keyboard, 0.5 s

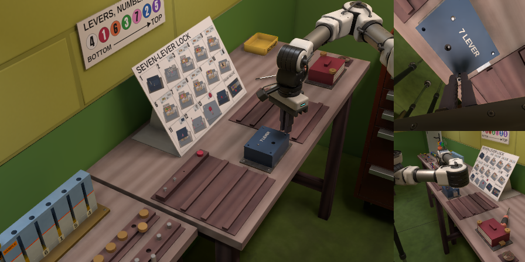R 230 814 1119, 1 100 -1, -56 1 83, 8. Base. Camera 882, -2 59 81, 100 4 0

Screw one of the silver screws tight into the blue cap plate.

> f11 w1 x8
